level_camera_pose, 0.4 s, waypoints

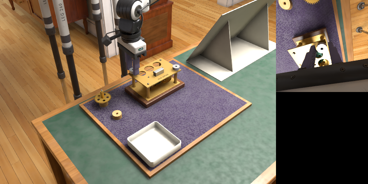R -43 583 857, 0 100 0, -56 0 83, 32. Base. Camera 697, -3 63 78, 100 4 0
R489646464500600500444500583032 B500500500

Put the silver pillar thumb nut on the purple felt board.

R489646464500600500535500594032
